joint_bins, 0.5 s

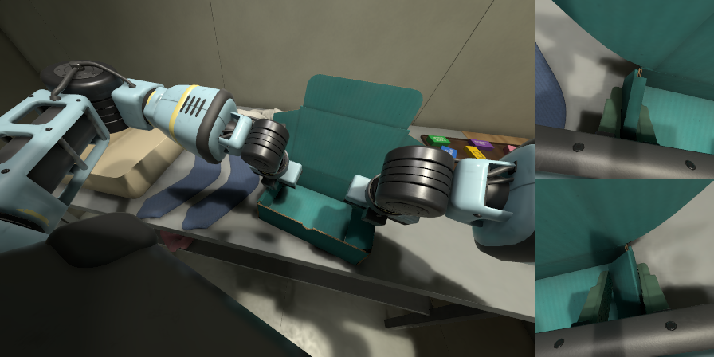R joints 137 21 -104 111 69 -77 94, 532 -43 842, 47 1 -88, 1 -100 0, 31. L joints 133 43 -105 122 63 -76 86, 529 171 818, 46 2 -89, 3 -100 0, 9. Torso joints 290. Base. Head 30 47. Camera 215 38 1191, 59 34 -73, 50 -87 0

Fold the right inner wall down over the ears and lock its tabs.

129 134 123 132 126 134 127 31 128 128 128 128 128 128 128 10 128 128 128 128 128 128
